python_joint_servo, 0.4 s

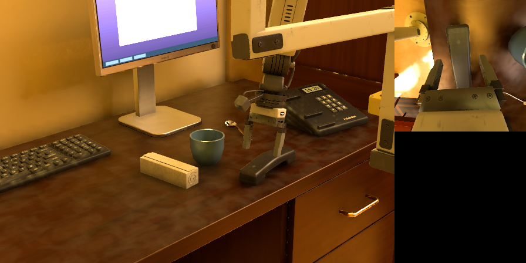R joints 7 53 114 42 23 34, 478 7 818, -4 27 -96, 99 16 0, 68. Camera -350 1005 1352, 67 -65 -36, -70 -72 -1
arm.servo_j([0.116, 0.927, 1.982, 0.732, 0.403, 0.589])
arm.gripper.move(0.068)

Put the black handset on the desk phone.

arm.servo_j([0.123, 0.937, 1.983, 0.766, 0.394, 0.569])
